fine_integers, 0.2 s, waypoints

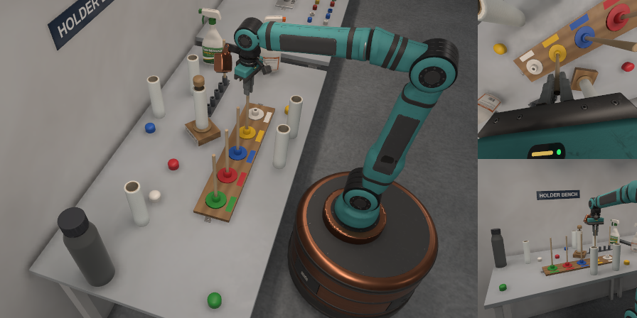R 549 -67 227, 0 0 -100, 35 94 0, 10. Base. Camera 304 1065 1145, 16 -65 -74, -97 -25 1
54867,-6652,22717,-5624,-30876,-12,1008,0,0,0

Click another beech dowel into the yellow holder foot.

54872,-6693,20805,-5624,-30876,-25,0,6,-6,1
